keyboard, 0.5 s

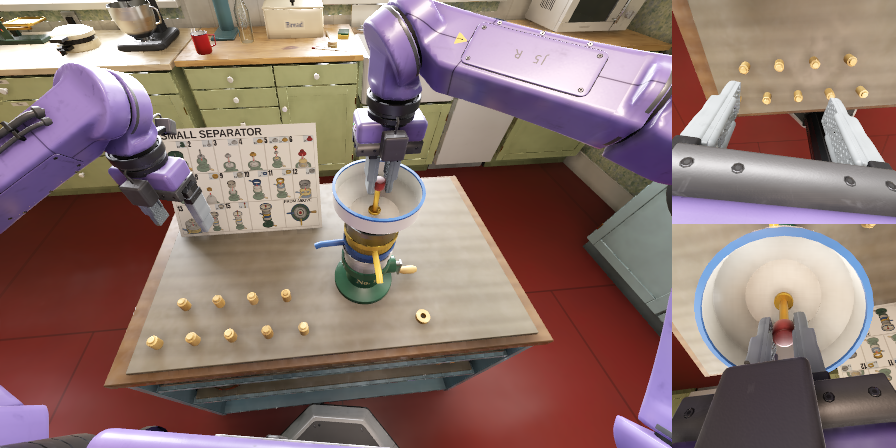R 74 301 348, 0 100 0, -100 0 -9, 20. L -277 358 316, 0 100 0, 99 0 -17, 80. Base. Camera 642, 0 76 65, 100 0 0

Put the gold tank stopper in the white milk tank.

R> f11 w1 x20
